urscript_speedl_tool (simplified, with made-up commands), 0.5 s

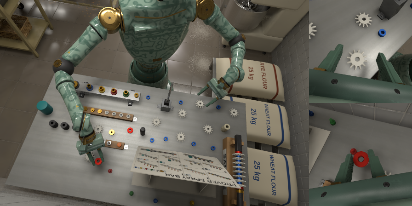R -201 931 121, 25 71 -65, -93 -2 -38, 31. L 341 963 467, -62 70 -36, -49 1 87, 70. Base. Camera 1029, 6 91 41, 100 -6 0

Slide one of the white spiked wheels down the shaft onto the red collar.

right: speedl(in_tool([0.024, -0.194, -0.135, 0.45, -0.01, -0.46]), a=5)
right: rq_move(255)
left: speedl(in_tool([0.000, 0.000, 0.000, 0.00, 0.00, 0.00]), a=5)
left: rq_move(93)
set_base([0.000, 0.000, 0.000])
